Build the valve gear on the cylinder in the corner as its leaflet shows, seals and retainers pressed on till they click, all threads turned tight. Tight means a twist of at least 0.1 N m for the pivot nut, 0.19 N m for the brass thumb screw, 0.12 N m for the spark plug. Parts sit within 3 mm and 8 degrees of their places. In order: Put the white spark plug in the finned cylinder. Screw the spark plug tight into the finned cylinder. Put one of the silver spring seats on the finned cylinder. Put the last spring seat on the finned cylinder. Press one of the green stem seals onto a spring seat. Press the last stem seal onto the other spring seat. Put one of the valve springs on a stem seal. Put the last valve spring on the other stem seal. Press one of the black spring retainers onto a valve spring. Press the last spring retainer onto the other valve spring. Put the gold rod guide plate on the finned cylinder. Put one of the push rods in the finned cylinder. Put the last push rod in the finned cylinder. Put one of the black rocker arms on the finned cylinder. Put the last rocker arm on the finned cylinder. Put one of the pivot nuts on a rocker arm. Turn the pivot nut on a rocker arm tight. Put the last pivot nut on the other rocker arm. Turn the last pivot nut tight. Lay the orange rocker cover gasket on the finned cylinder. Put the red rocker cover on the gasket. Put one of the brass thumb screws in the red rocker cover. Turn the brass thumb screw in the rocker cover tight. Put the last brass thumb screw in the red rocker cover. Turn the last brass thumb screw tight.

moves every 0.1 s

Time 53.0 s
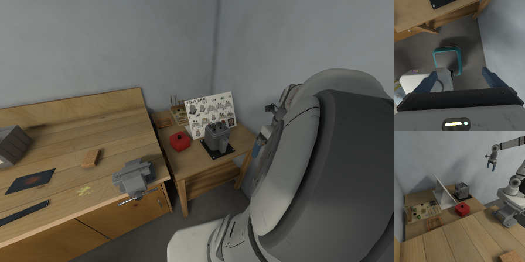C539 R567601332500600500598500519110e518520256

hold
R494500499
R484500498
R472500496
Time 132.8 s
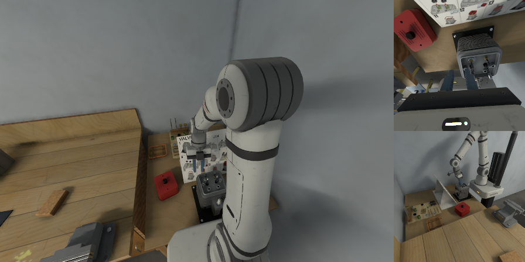C539 R495641343501595469598506521026e516523295

R440500528511454506500
R443505532511452505500
R445508536511451502500
R449512541510451499500
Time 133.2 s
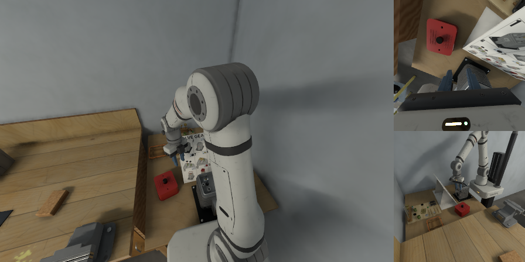C539 R474642354509599486568504573034e504527301

R454515545510450497500
R461519550510451494500
R466521554510452491500
R473524558510455489500
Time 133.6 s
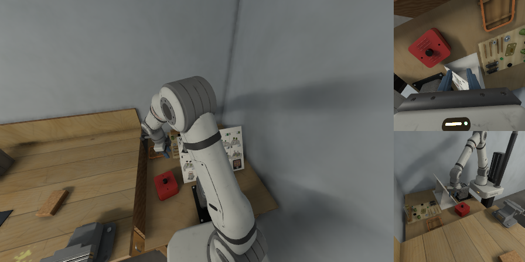C539 R454649377520597512495488599034e490536312

R480525560509458488500
R487526561508462487500
R493527562508465486500
R498528562508468486500
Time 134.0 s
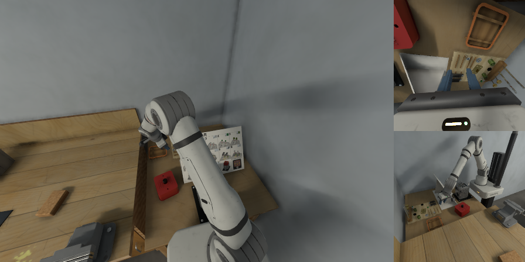C539 R448660402525590535441485579034e480550324

R503528562507471486500
R507529561506475487500
R509529559506479488500
R510527551505483490500
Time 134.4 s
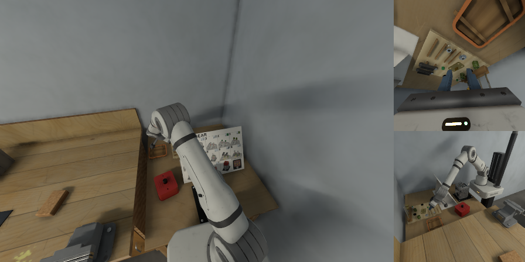C539 R450671427526582551414495551034e477565337

R510524540504488492500
R508521524503493496500
R505519511502496498500
R503512504
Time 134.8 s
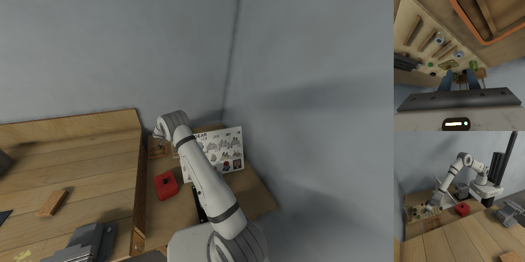C539 R453679438525578557409500541034e477575344

hold
hold
hold
R500507500500501501500
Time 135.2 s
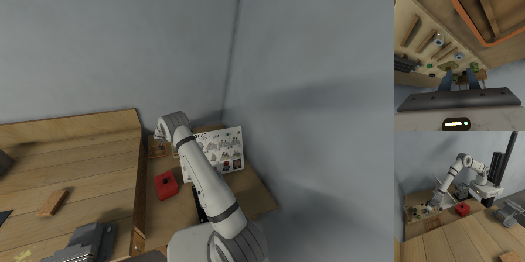C539 R453681439525578558408500540034e477576345

R499515500
R499518501500501500500
R499516501
R500512500
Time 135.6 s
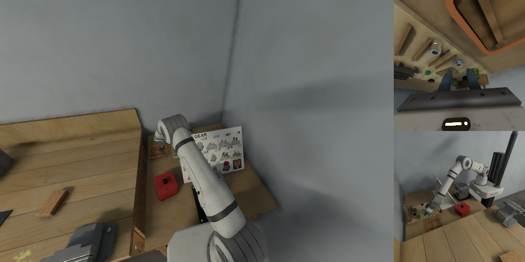C539 R453688439526578558409500541034e476581346

R500510499
R500507499
R500505500
hold
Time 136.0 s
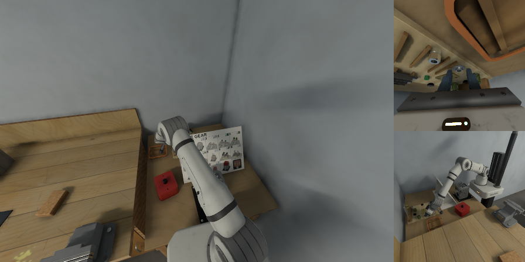C539 R453691439526578558409500541034e476583347

hold
R500499500500500500466
hold
hold
hold
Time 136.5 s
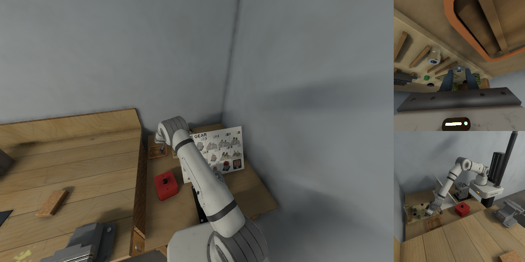C539 R453691439526578558409500541024e476583347

hold
hold
hold
hold
R500491499
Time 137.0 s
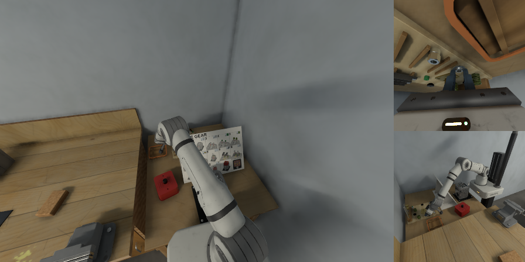C539 R453691439526578558409500541018e476583347

R499482496499501500500
R497475484498503501500
R495475469496506503500
R494473456494510504500
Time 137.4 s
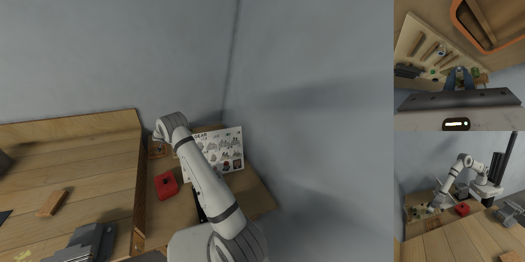C539 R452682433526580554411499545018e476574343

R494472448492514505500
R495472444491517506500
R498472443491519506500
R501473442490522506500
